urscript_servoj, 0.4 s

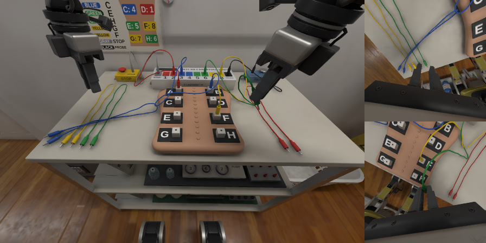R joints 129 52 -100 121 -64 87 29, 358 -164 183, 14 12 -98, 63 -78 0, 10. L joints 127 42 -115 94 -63 98 7, 432 236 160, -11 9 -99, -62 -78 0, 20. Torso joints 231. Base. Head 0 46. Camera 121 0 345, 70 0 -72, 0 -100 0
servoj([2.2551, 0.9134, -1.7497, 2.1050, -1.1180, 1.5177, 0.4980]) # right
rq_move(231) # right
servoj([2.2126, 0.7389, -2.0040, 1.6346, -1.0946, 1.7178, 0.1232]) # left
rq_move(209) # left
set_torso([0.231])
set_base([0.000, 0.000, 0.0000])
set_head([-0.0014, 0.8010])

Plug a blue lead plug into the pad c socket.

servoj([2.2068, 1.0235, -1.6881, 2.2213, -1.1930, 1.3235, 0.3561]) # right
rq_move(255) # right
servoj([2.2206, 0.8592, -2.1356, 1.6567, -1.1838, 1.8708, -0.0175]) # left
set_base([0.000, 0.000, -0.0002])
